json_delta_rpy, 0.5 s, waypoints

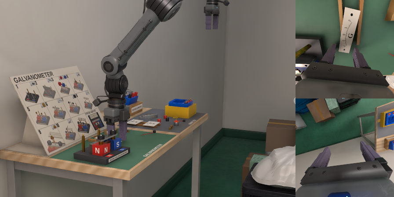R 392 -525 427, 0 0 -100, 0 100 0, 94. L 365 471 22, 0 0 -100, -12 -99 0, 54. Base. Camera -483 1720 452, 49 -85 -18, -87 -50 1

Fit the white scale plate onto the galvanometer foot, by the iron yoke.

{"left": {"position": {"x": 0.2, "y": 0.5, "z": -3.2}, "rotation": {"roll": 0.1, "pitch": -0.3, "yaw": 0.0}, "grip": 0.00}, "base": {"forward": 0.1, "left": 0.2, "turn_left": 0.0}}
